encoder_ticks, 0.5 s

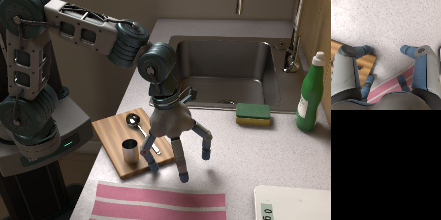R joints -3 -41 8 110 8 51 67, 528 254 928, 19 6 -98, 86 -49 14, 107, tips 0 -63 157, 63 0 158, 0 63 157, -63 0 157. Torso joints 524. Camera 1053 -148 1549, -67 47 -58, 59 80 -4
2017,1576,2140,3305,2143,2624,2806,107,0,-63,157,63,0,158,0,63,157,-63,0,157,524

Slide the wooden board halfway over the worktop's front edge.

2037,1569,2087,3370,2159,2617,2856,107,0,-63,158,63,0,158,0,63,157,-64,0,158,524
